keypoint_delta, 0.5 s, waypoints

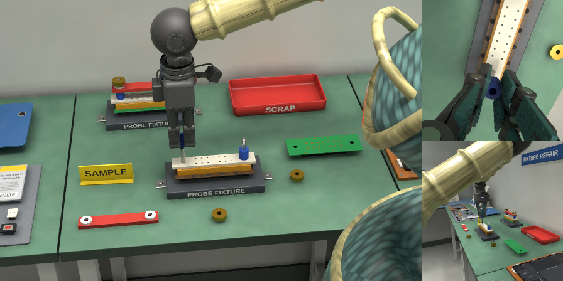R -81 838 1106, 0 100 0, 9 0 -100, 15. Camera 963, -2 61 79, 100 3 0

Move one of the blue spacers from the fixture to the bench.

R505497443502500494501499504
